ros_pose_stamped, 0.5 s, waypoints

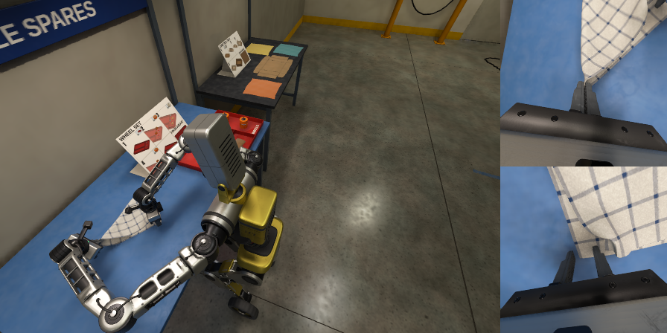R 396 122 18, 4 -2 -100, 78 -62 4, 34. L 522 328 86, 33 -43 -84, -93 -1 -36, 2. Base. Camera -219 475 1005, 25 -63 -74, -93 -37 0
right_pose: {position: {x: 0.3958, y: 0.1225, z: 0.0180}, orientation: {x: 0.899, y: 0.437, z: 0.012, w: 0.019}}
right_gripper: {position: 0.0339}
left_pose: {position: {x: 0.5223, y: 0.3275, z: 0.0863}, orientation: {x: 0.653, y: -0.704, z: 0.278, w: 0.026}}
left_gripper: {position: 0.0019}
base: {forward: 0.0000, left: 0.0000, turn_left: 0.000}

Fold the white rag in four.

right_pose: {position: {x: 0.3967, y: 0.1222, z: 0.0082}, orientation: {x: 0.899, y: 0.437, z: 0.012, w: 0.019}}
left_pose: {position: {x: 0.5224, y: 0.3273, z: 0.0863}, orientation: {x: 0.653, y: -0.704, z: 0.278, w: 0.026}}
left_gripper: {position: 0.0034}
base: {forward: -0.0002, left: 0.0000, turn_left: 0.000}
